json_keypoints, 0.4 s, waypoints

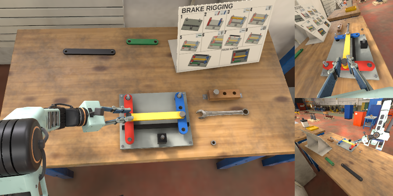R 445 -266 940, 8 -82 -57, -100 -10 1, 22. Base. Camera 132 -231 1812, 38 -14 -91, -23 -97 5
{"arm": {"points": [436.0, -167.6, 1008.6, 466.1, -263.6, 939.9, 423.9, -267.7, 940.2]}, "base": [0.0, 0.0, 0.000]}

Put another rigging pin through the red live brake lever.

{"arm": {"points": [435.5, -168.1, 994.2, 455.4, -264.6, 925.0, 435.6, -266.7, 925.0]}}
